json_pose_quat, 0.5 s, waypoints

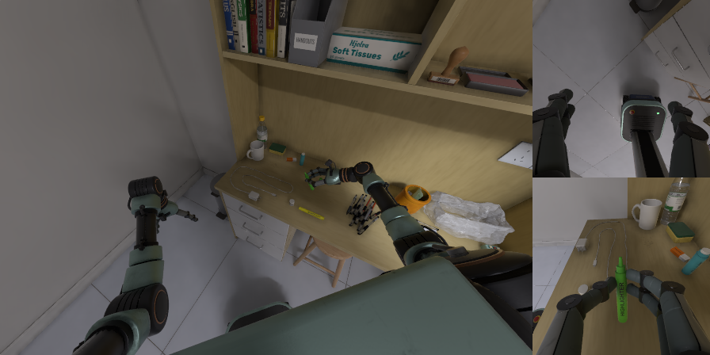R 588 -369 877, 57 61 -56, 73 -68 0, 11, tips 0 -14 145, 12 14 146, -12 14 147. L 544 236 842, 0 0 -100, 0 -100 0, 126, tips 0 75 145, 12 -74 147, -12 -74 147. Camera 128 -23 1512, 62 -18 -76, -28 -96 0
{"right": {"position": [0.588, -0.369, 0.877], "rotation": [0.188, -0.810, -0.350, -0.431], "gripper": 0.011, "thumb": [0.000, -0.014, 0.145], "index": [0.012, 0.014, 0.146], "middle": [-0.012, 0.014, 0.147]}, "left": {"position": [0.544, 0.236, 0.842], "rotation": [0.001, -1.000, 0.000, 0.001], "gripper": 0.126, "thumb": [0.000, 0.075, 0.145], "index": [0.012, -0.074, 0.147], "middle": [-0.012, -0.074, 0.147]}}

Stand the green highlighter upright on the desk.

{"right": {"position": [0.587, -0.356, 0.854], "rotation": [0.206, -0.702, -0.250, -0.634], "gripper": 0.000, "thumb": [0.000, -0.002, 0.140], "index": [0.012, 0.006, 0.143], "middle": [-0.012, 0.005, 0.143]}, "left": {"position": [0.544, 0.237, 0.842], "rotation": [0.001, -1.000, 0.000, 0.000]}}
